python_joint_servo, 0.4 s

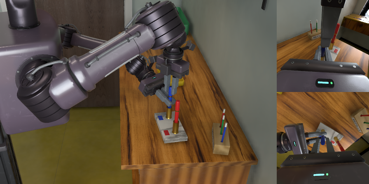R joints 118 4 -115 82 -71 30 142, 506 15 143, 0 0 -100, 42 -91 0, 21. L joints 41 54 -59 110 -27 6 56, 508 12 91, 33 -87 -36, -93 -36 1, 11. Torso joints 653. Base. Camera 56 -864 740, 30 80 -53, 94 -34 1
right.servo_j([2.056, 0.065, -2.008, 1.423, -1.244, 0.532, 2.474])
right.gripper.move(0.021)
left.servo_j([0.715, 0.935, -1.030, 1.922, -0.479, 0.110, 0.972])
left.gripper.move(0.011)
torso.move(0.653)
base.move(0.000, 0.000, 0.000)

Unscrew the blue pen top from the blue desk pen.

right.servo_j([2.026, 0.070, -1.968, 1.407, -1.290, 0.502, 2.835])
right.gripper.move(0.000)
left.servo_j([0.715, 0.936, -1.029, 1.923, -0.479, 0.109, 0.972])
left.gripper.move(0.000)
